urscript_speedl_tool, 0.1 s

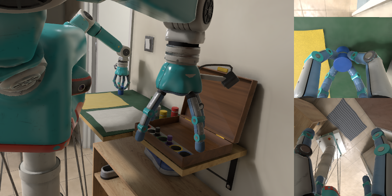R 64 188 438, -1 100 -1, -84 -1 -54, 126, tips 0 -73 123, 72 0 123, 0 72 123, -72 0 123. L -125 382 1463, -2 100 1, 21 0 98, 28, tips 0 21 123, 21 0 122, 0 -21 122, -20 0 122. Base. Camera 427, 2 29 96, 100 -8 0

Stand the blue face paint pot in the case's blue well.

speedl(in_tool([0.000, 0.000, 0.000, 0.00, 0.00, 0.00]), a=5) # right
rq_move(0) # right
set_thumb([0.000, 0.000, 0.000]) # right
set_index([0.000, 0.000, 0.000]) # right
set_middle([0.000, 0.000, 0.000]) # right
set_ring([0.000, 0.000, 0.000]) # right
speedl(in_tool([0.001, 0.001, -0.080, 0.00, 0.00, 0.00]), a=5) # left
rq_move(227) # left
set_thumb([0.000, 0.000, 0.000]) # left
set_index([0.000, 0.000, 0.000]) # left
set_middle([0.000, 0.000, 0.000]) # left
set_ring([0.000, 0.000, 0.000]) # left
set_base([0.000, 0.000, 0.00])
